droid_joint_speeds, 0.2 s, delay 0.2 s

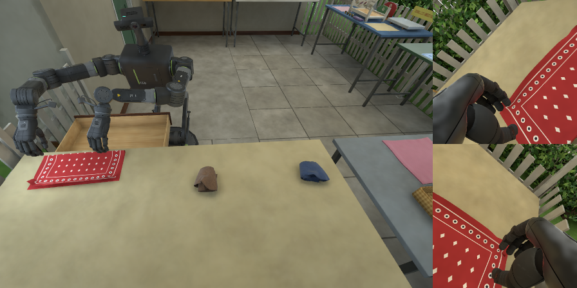R joints 106 51 -79 78 75 -65 21, 680 -323 241, 7 1 -100, 99 13 7, 30, tips 15 24 125, 21 70 125, 4 69 125, -13 69 122, -28 72 109. L joints 105 3 -77 70 53 -81 58, 649 -76 242, 7 -1 -100, -99 14 -7, 30, tips 15 -24 124, 21 -70 126, 4 -69 125, -12 -70 122, -28 -72 109. Torso joints 152. Base. Camera 1242 434 902, -69 -1 -72, -3 100 2

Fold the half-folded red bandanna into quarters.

[-0.42, 0.00, 0.03, 0.05, -0.41, 0.91, 0.11, 0.68, 0.000, 0.000, 0.000, 0.000, 0.000, 0.000, 0.000, 0.000, 0.000, 0.000, 0.000, 0.000, 0.000, 0.000, 0.000, -0.27, 0.10, -0.27, 0.24, -0.78, 0.48, 0.43, 0.68, 0.000, 0.000, 0.000, 0.000, 0.000, 0.000, 0.000, 0.000, 0.000, 0.000, 0.000, 0.000, 0.000, 0.000, 0.000, -0.001, 0.000, 0.000, 0.00]
